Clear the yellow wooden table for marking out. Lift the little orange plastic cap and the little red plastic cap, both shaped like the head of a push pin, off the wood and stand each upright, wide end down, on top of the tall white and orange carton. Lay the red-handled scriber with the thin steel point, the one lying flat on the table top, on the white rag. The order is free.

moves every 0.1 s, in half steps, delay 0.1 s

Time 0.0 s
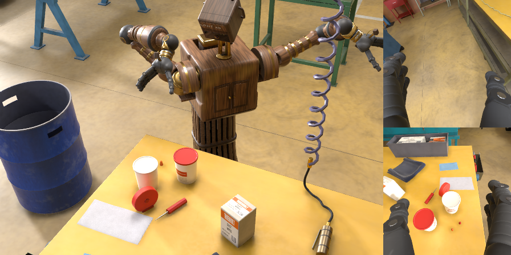C538 R443758650471550418405500533126t500425645i523574647m500574647r477574647e404748760 L705758698578550462443533425126t500576645i523426647m500426647r477426647e660773794

hold
Ri500503499r500503499
Ri500511495r500511495
Ri500517491r500517491
Ri500521487r500521487 L500500500
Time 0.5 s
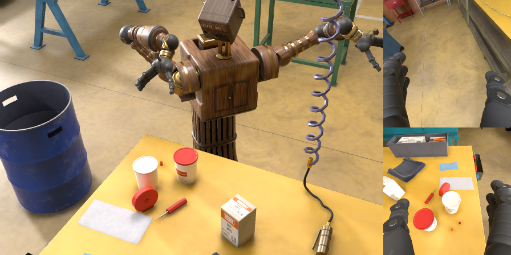C538 R443758650472550418405500533126t500425645i523580644m500574647r477580644e404748760 L705758698578550462443533425126t500576645i523426647m500426647r477426647e660774794

R500500500i500517489r500517489
Ri500511492r500511492
Ri500507494r500507494
hold
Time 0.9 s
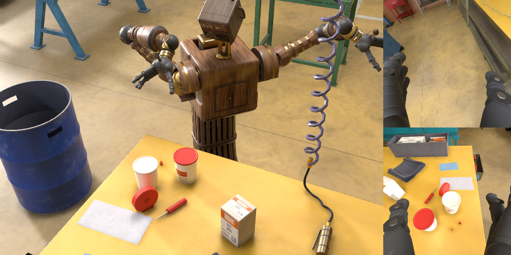C538 R443758650472550418405500533126t500424645i523599632m500574647r477599632e404748760 L705758698578550462443533425126t500576645i523426647m500426647r477426647e660774793

hold
R500496500 L500496500
R500490500e500490500 L500490500e500490500
R498482501e497482499 L500482500e504486498
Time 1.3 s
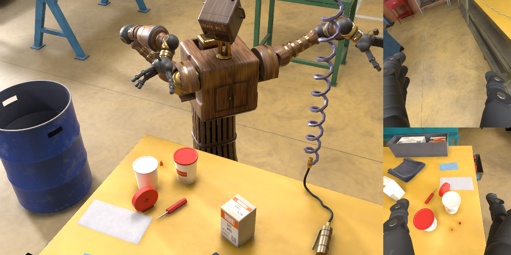C538 R443758650472550418405500533126t500424645i523602629m500574647r477602629e404748761 L705758698578550462443533425126t500576645i523426647m500426647r477426647e660773794

R500474500e496474497 L500474500e504476498
R500466500e500466500 L500466500e502466499
R500458500e504458503 L500456500e496452504
R500450500e508452507 L498450501e487434509
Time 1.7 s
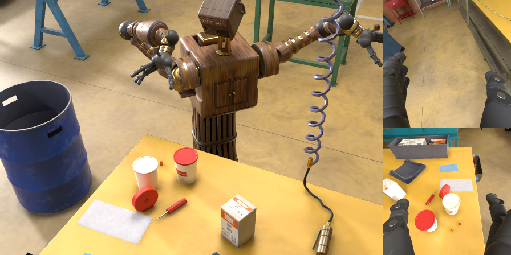C538 R443751650472550418405500533126t500424645i523602629m500574647r477602629e404743760 L705751698578550462443533425126t500576645i523426647m500426647r477426647e660767794

R498448501e507456505 L498448501e487432509
R499456503e501460502 L500454500e496452502
R500458500e497460499 L500456500e500458500
R502458499e499458498 L500458500e500460500
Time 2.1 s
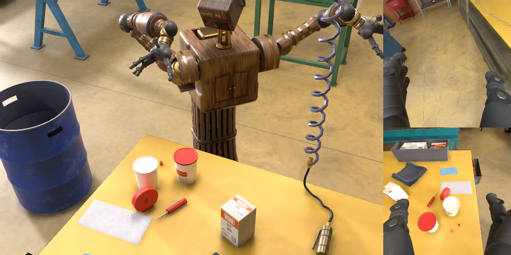C538 R443741651472550418405500532126t500424645i523602629m500574647r477602629e406733762 L705740698578550462443533425126t500576645i523426647m500426647r477426647e658754795

R502456499e499458498 L500458500e500460500
R500456500e500458500 L500458500e500458500
R498456501e500460500 L500456500e498454501
R498460501e500460500 L500458500e500460500
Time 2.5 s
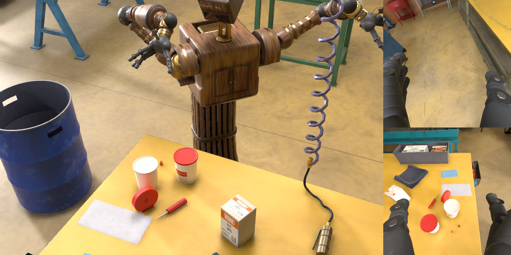C538 R443731650472550418405500532126t500424645i523602629m500574647r477602629e405723761 L705731698578550462443533425126t500576645i523426647m500426647r477426647e658745795

R500462500e500460500 L500460500e504466498
R502460499e500460500 L500460500e502462499
R503458501e500460500 L500460500e502462499
R501458502e500458500 L498458501e502460499
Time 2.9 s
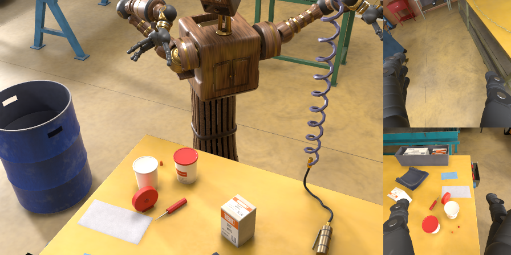C538 R443722650472550418405500532126t500424645i523602629m500574647r477602629e405714761 L705722698578550462443533425126t500576645i523426647m500426647r477426647e658736795

R498456501e500458500 L498456501e500458500
R498456501e500458500 L500456500e498454501
R500458500e500458500 L500456500e500456500
R500458500e500458500 L500458500e502462499
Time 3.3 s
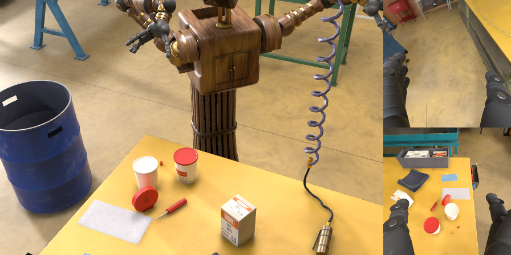C538 R443713650472550418405500532126t500424645i523602629m500574647r477602629e405705761 L705713698578550462443533425126t500576645i523426647m500426647r477426647e658726795

R500456500e500460500 L500458500e500458500
R500458500e500460500 L501458502e500460500
R500460500e500460500 L501458502e500462500
R499458503e500460500 L497458504e502462499
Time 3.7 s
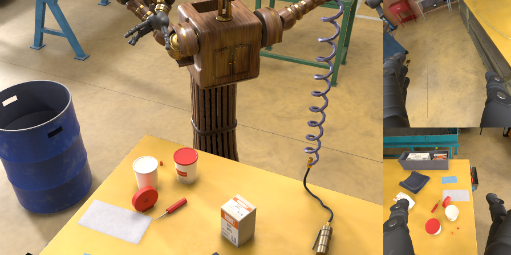C538 R444704650472550418405500532126t500424645i523602629m500574647r477602629e405696761 L705704698578550462443533425126t500576645i523426647m500426647r477426647e658717795

R498456505e500458500 L497456504e498456501
R499458503e500458500 L500458500e500458500
R501464497e496460497 L500462496e503462496
R500472496e488466490 L501472493e513482491
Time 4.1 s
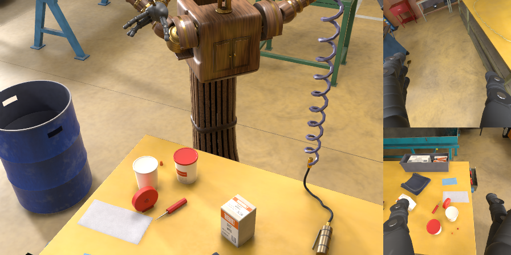C538 R443694651472550418405500532126t500424645i523602629m500574647r477602629e405687761 L705694699578550462443533425126t500576645i523426647m500426647r477426647e658708796

R501480497e489476492 L500480496e512492492
R500488500e497488499 L500488500e504496496
R499494503 Le500498500
L499498507
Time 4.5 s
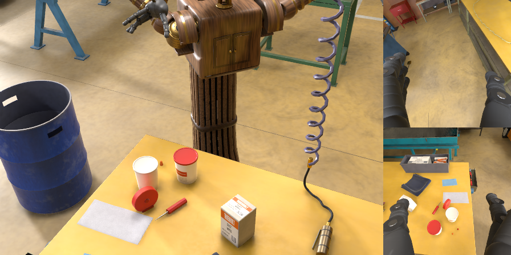C538 R443691650472550418405500533126t500424645i523602629m500574647r477602629e404681760 L705691697578550462443533425126t500576645i523426647m500426647r477426647e660706794

hold
hold
hold
R500516487501510488500t500507500m500493500
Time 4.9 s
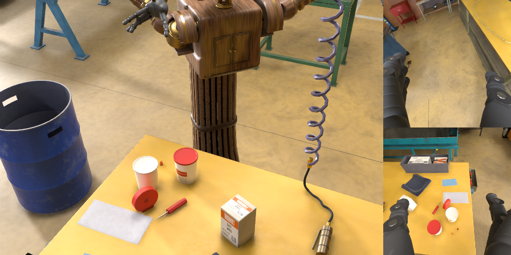C538 R443691650472550418405500533126t500424645i523602629m500574647r477602629e404681760 L705691698578550462443533425126t500576645i523426647m500426647r477426647e660706794

R500534473503520476500t500512500m500488500
R499554458506532463500t500511500m500489500
R500570446507540452500t500509499m500490499
R502582438507546447500t500507499m500489499
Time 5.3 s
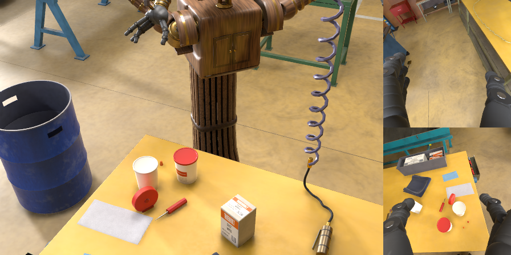C538 R443700644469559425415518550108t500436645i523602629m500562647r477602629e402677751 L705691699578550462443533425126t500576645i523426647m500426647r477426647e660707793

R501584436509548446500t500506500m500489500
R501584441507548447500t500506500m500488500
R503584445507548447500t500507500m500487500
R503584445507548447500t500508500m500488500
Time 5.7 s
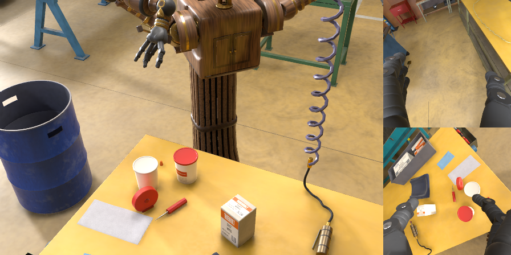C538 R444719631472575440451542576088t500442645i523602629m500548647r477602629e396677725 L705691698578550462443533425126t500576645i523426647m500426647r477426647e660707793

R504584442507548447500t500509500m500488500
R508584440507548447500t500509500m500488500
R510584441507546447500t500509500m500488500
R512582444508546449500t500509500m500490500
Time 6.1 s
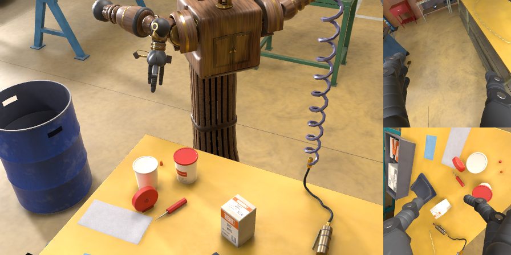C538 R446741616488588454507547588062t500452645i523602629m500532647r477602629e389695700 L705691697578550462442533425126t500576645i523426647m500426647r477426647e660707793

R512582444509546451500t500509500m500495500 L500498504
R516582443509544451500t500509500m500496500
R517582440508542449500t500511500
R514582439510542448500t500512500
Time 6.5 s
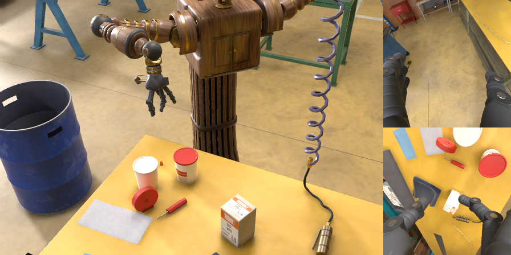C538 R449757605506592461546532583048t500461645i523602629m500526647r477602629e388703692 L705691698578550462443533425126t500576645i523426647m500426647r477426647e660706793

R511584438510542448500t500502500m500498500
R508580445509540451500t500508498i500499502m500486496r500499502
R507572452505538453500t500504499i500501500m500501500r500501500
R505564462502534456500t500509498i500499501m500491497r500499501
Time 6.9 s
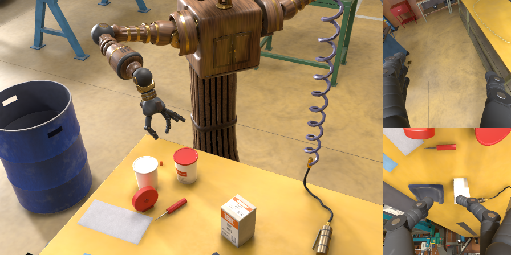C538 R452776593529588463577502564032t500469645i523602629m500519645r477602629e389710686 L705691698578550462443533425126t500576645i523426647m500426647r477426647e660706793

R504558469502530461500t500503501i500500499m500507502r500500499
R503550476504526464500
R502546481503524467500t500500501
R504542487501522470500i500502498r500502498
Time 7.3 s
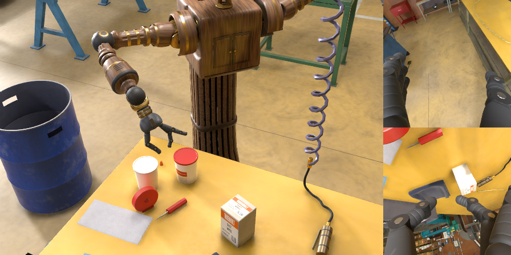C538 R453790586546578457586473543033t500473645i523599633m500524647r477599633e388720684 L705691698578550462443533425126t500576645i523426647m500426647r477426647e660706794

R504538489501520475500
R502528495502516481500
R499518498502512486500i500502498r500502498
R499508498i500505496 L501500502
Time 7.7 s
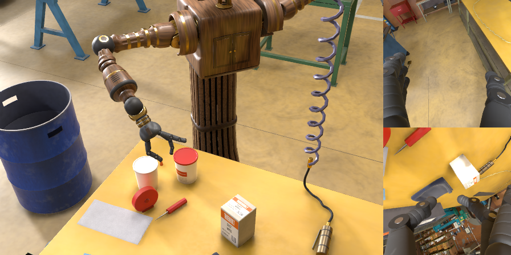C538 R453796584551571452586460532034t500473645i523598633m500525647r477598633e388722683 L705691698578550462443533425126t500576645i523426647m500426647r477426647e660706794

hold
R500500500r500503498
hold
Ri500502498r500504497
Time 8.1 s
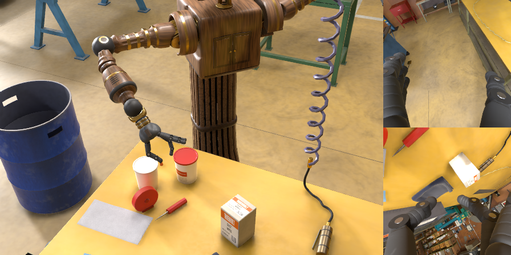C538 R453797584552570451585459531034t500473645i523601631m500525647r477597634e387723684 L705691698578550462443533425126t500576645i523426647m500426647r477426647e660706793

R501508502500504496500r500505496
R501518502501510488500
R499530503502516481500i500502498
R499538503502522477500e496524506
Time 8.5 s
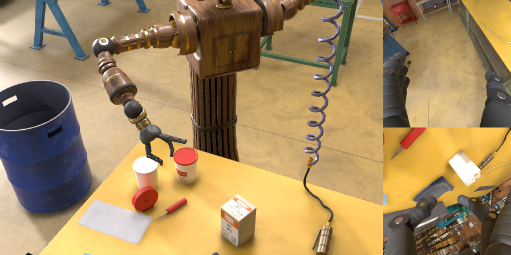C538 R454799584553568449584453527034t500473645i523601631m500525647r477602630e387726684 L705691698578550462443533425126t500576645i523426647m500426647r477426647e660706793

R499542507502526477500i500503497e496528509 L499498503
R499540512502526477500e492544520
R500538513501528475500e494532514
R500536513503530474500e498508505
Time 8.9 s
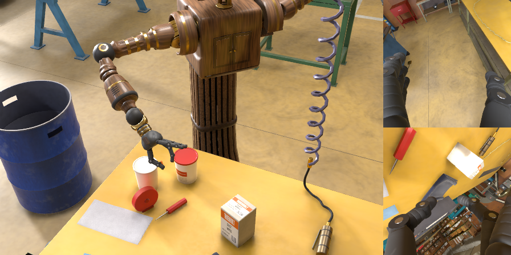C538 R454808586554558440578438510034t500473645i523601631m500525647r477603629e386734687 L705691698578550462443533425126t500576645i523426647m500426647r477426647e660705794

R501530515503530476500e500502500
R502524517503530479500e499504503
R504518521503532480500e499504503
R503514523506532481500e494530523
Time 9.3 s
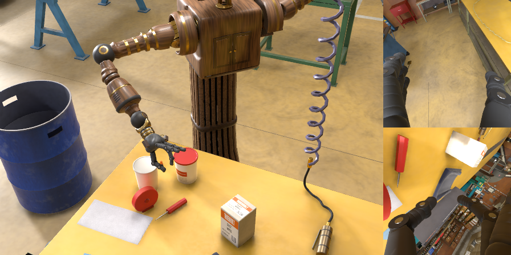C538 R454815589549551429566425492034t500473645i523601631m500525647r477603629e385735688 L705691698578550462443533425126t500576645i523426647m500426647r477426647e660705794

R505514522507532483500e490566546
R507514523509534482500e494576550
R506514526514540479500
R506510529519546479500
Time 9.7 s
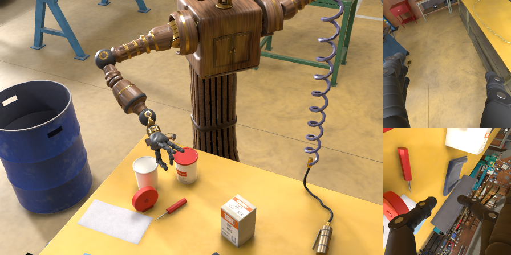C538 R454818594536549421550418472034t500473645i523601631m500525647r477603629e384746695 L705691698578550462443533425126t500576645i523426647m500426647r477426647e660706794

R505508531520548478500
R500504531520550478500
R495500534518552478500
R488498538515552477500
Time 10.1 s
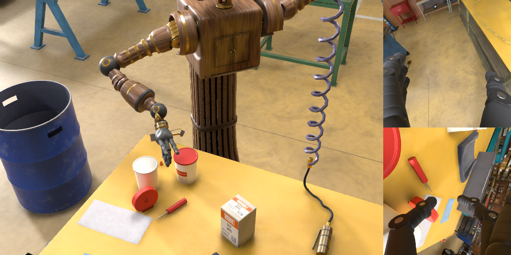C538 R454819600515558420520419445034t500473645i523601631m500525647r477603629e386760703 L705691698578550462443533425126t500576645i523426647m500426647r477426647e660706794

R481500541514550475500
R477502548512550476500
R474504551509552473500
R475508553506552472500
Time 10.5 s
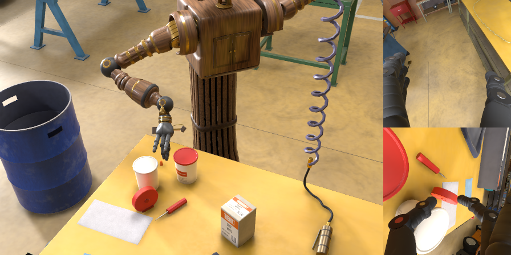C538 R450820610496565424482425437034t500473645i523601631m500525647r477603629e386762705 L705691698578550462443533425126t500576645i523426647m500426647r477426647e660706794

R477510556503552471500
R479512560501552470500
R482518561499550471500
R485522559498550470500
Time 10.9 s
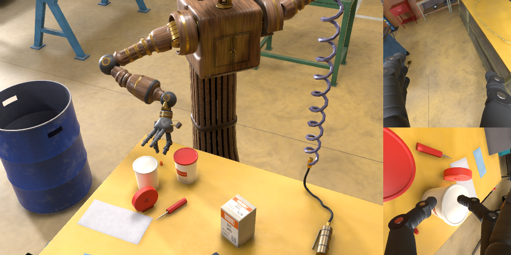C538 R445823623482568429443434451034t500473645i523601631m500525647r477603629e385759706 L705691698578550462443533425126t500576645i523426647m500426647r477426647e660706794

R490528559496548466500
R494536559494548467500
R498542557494548467500
R500546554492546466500 L499500503
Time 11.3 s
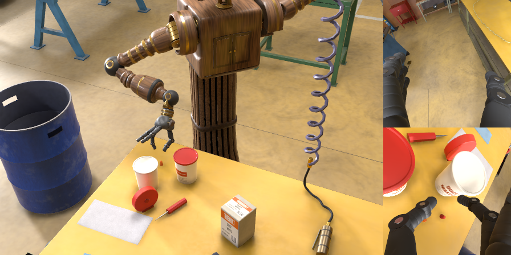C538 R442830636475572435415452480034t500473645i523601631m500525647r477603629e387770720 L705691698578550462443533425126t500576645i523426647m500426647r477426647e660706793

R502552548492546466500 L501500502
R505556545492546466500 L502500499
R505554540491542469500
R503550537491538473500
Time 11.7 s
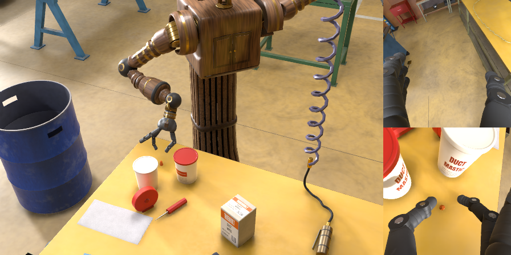C538 R443843647472575440404478518034t500473645i523601631m500525647r477603629e403787745 L705691698578550462443533425126t500576645i523426647m500426647r477426647e660707793

R501538529495530480500
R502526521495520487500
R501512511496510493500
R499504503
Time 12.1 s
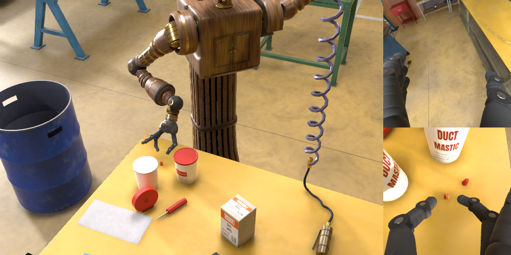C538 R444849652470576442407489534034t500473645i523601631m500525647r477603629e409791753 L705691698578550462443533425126t500576645i523426647m500426647r477426647e660706793

hold
hold
R497512495
R495528491t500501500i500502498m500499500
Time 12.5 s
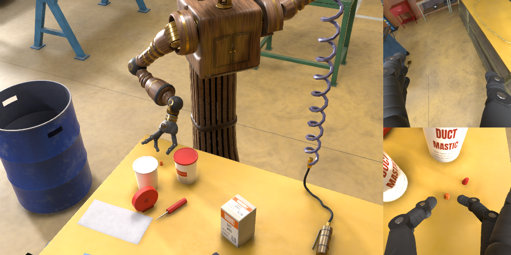C538 R444850652470576442407490534034t500473645i523601631m500525647r477603629e410791753 L705691698578550462443533425126t500576645i523426647m500426647r477426647e660706793

R494540488t500506499i500501499m500492498r500498501
R491546487t500503500i500502498m500497500r500499500
R491542487t500508498i500501499m500489497r500498501
R495532489t500503500i500503497m500499501r500502499
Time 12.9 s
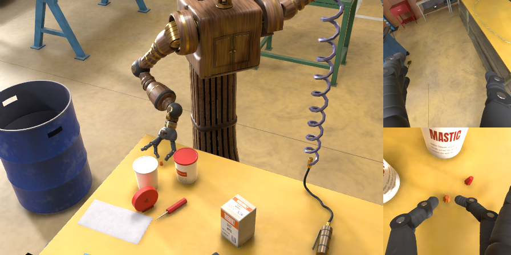C538 R442860649470576442407490534024t500477645i523599632m500519646r477601630e415795753 L705691698578550462443533425126t500576645i523426647m500426647r477426647e660706793

R496524493t500504500m500497501
R496518496t500503501m500498502
Rt500504500m500496500
R500502500t500504500m500494500
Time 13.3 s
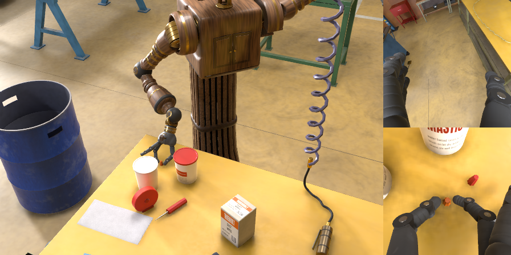C538 R441864648470576442407490534018t500481645i523599632m500516647r477603629e417797753 L705691698578550462443533425126t500576645i523426647m500426647r477426647e660706793

R500500500t500505500m500494500
Rm500495500
Rt500501500m500498499
Rt500507497i500502498m500488494r500498501
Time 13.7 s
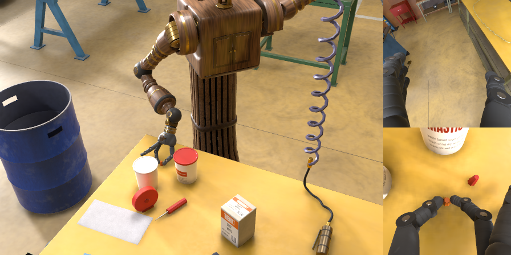C538 R441864647470576442407490534010t500484645i523599632m500512648r477603629e417797753 L705691698578550462443533425126t500576645i523426647m500426647r477426647e660706793

R502490499t500514493i500499501m500478488r500495504
R504474498501498502500t500518491i500496503m500472485r500493506
R502452495i500494504m500474486r500494505
R499430494502498504500i500494505m500473486r500495503 L499498503
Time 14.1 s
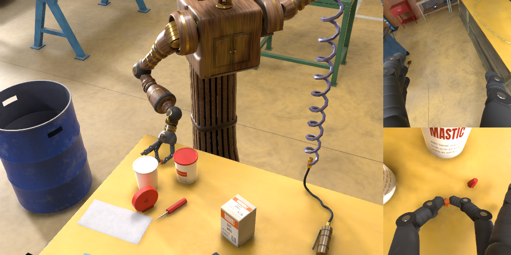C538 R442860647470576442406489533007t500486644i523596635m500510646r477595636e415796752 L705691698578550462443533425126t500576645i523426647m500426647r477426647e660706793

R498410487501496506500i500493504m500474486r500496503
R498400479499494507500t500515493i500493504m500476488r500497502
R500402464499494507500t500517492i500493504m500474486r500495503 L498500496
R505406448499492507500i500493504r500497502
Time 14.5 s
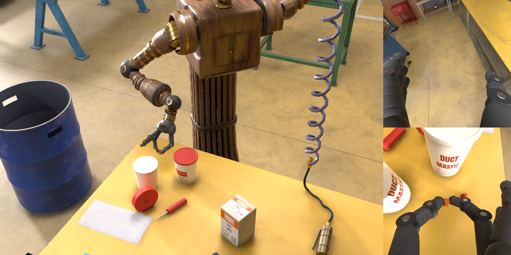C538 R441840644469575441406485530007t500486644i523587640m500510646r477590639e401787741 L705691698578550462443533425126t500576645i523426647m500426647r477426647e659705794

R517414436500490504500i500493504r500497502
R528428427499488503500t500514494i500494503m500477489r500497502
R542444423498486501500t500509497i500496502m500485494r500498501
R556458420499484498500t500507498i500497501m500488496
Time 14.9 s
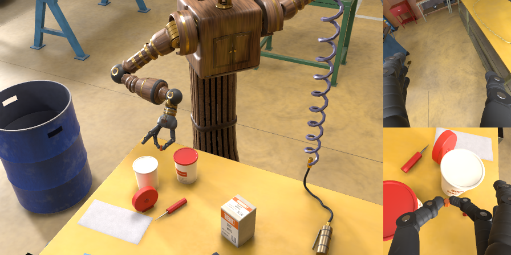C538 R446823629472573438404482522007t500486644i523580644m500510646r477586642e394780719 L705691698578550462443533425126t500576645i523426647m500426647r477426647e660706794

R564470418498482496500m500488495
R570480417500482496500r500498501
R573486418500484496500t500510496m500485493 L501500497
R574488420500484496500t500511495m500484492
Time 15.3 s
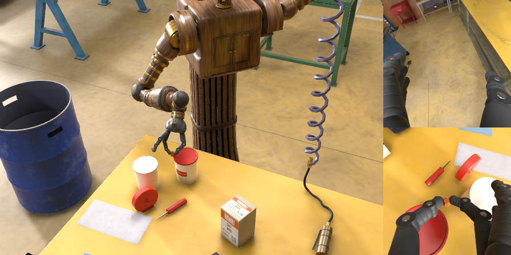C538 R461817611482574436402485510008t500485645i523578645m500511646r477585642e417804711 L705691698578550462443533425126t500576645i523426647m500426647r477426647e660707793

R576488424501484497500t500513494m500481491r500498501
R577490425501484497500t500514493m500479489
R577490425501484497500t500516493m500476488
R577490425499486498500t500517492m500474486r500498501
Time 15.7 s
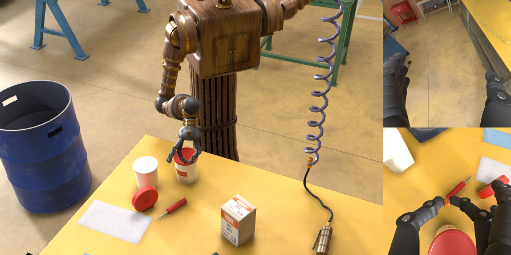C538 R480815591493576435401487496007t500486644i523578645m500510646r477583643e452815695 L705691698578550462443533425126t500576645i523426647m500426647r477426647e660706794

R577490427499486498500
R577490427499486498500
R579492426499486498500
R581492425499484498500
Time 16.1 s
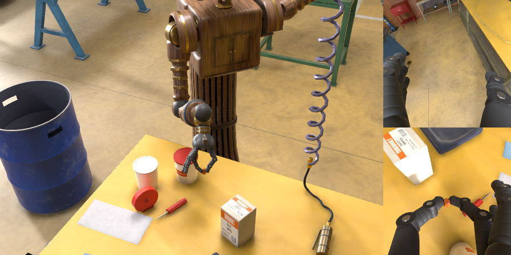C538 R495813577500576435402488487007t500486644i523578645m500510646r477581644e468813686 L705691698578550462443533425126t500576645i523426647m500426647r477426647e660706793

R579492426499486498500
R577492427499486498500
R573492432500486500500
R567492437500488500500
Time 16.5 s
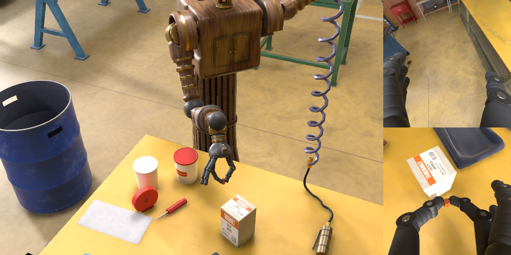C538 R513811561507576436404489476007t500486644i523578645m500510646r477581644e483805674 L705691698578550462443533425126t500576645i523426647m500426647r477426647e660707793

R552494449499492498500
R537496463499494498500
R520498478499496498500
Rt500515493m500478488r500499500
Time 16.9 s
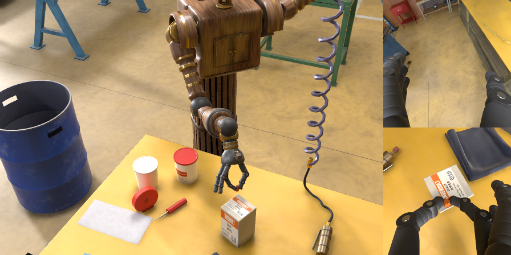C538 R525810551512576436405489470007t500486644i523578645m500510646r477581644e491796664 L705691698578550462443533425126t500576645i523426647m500426647r477426647e660706793

R497500499t500509496i500499500m500486494
R498500501t500507497m500489495r500499500
Rr500498501
R499508498i500501500r500497501
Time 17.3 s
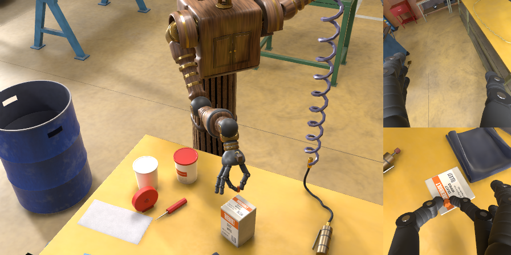C538 R525810550512576436405490469008t500485644i523576645m500511646r477580644e492795663 L705691698578550462443533425126t500576645i523426647m500426647r477426647e660706794

R500526496
R501538493
R501538493
R499530494
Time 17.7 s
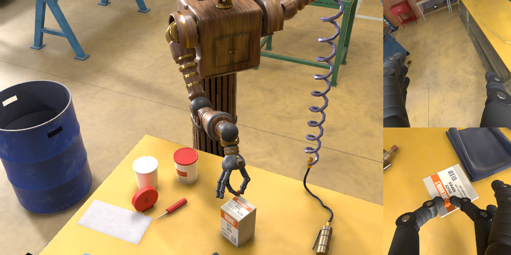C538 R525816549512576436405490470008t500485644i523578645m500511646r477577645e491795664 L705691698578550462443533425126t500576645i523426647m500426647r477426647e660706793

R500524496 L498500501
R500512500
L499498503
R497500499t500504499m500494498 L500500500
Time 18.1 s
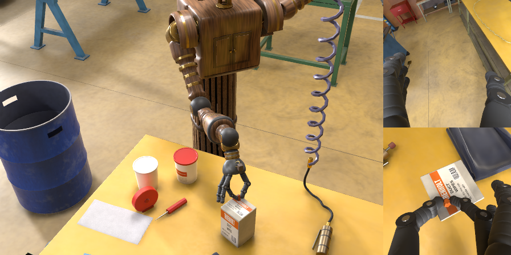C538 R526820548512576436405490469008t500485644i523578645m500511646r477577645e491796664 L705691698578550462443533425126t500576645i523426647m500426647r477426647e660705794

Rt500501500m500499500
Rt500498500m500501500
Rt500497500m500503500 L498498501
R499498503t500496499m500503499
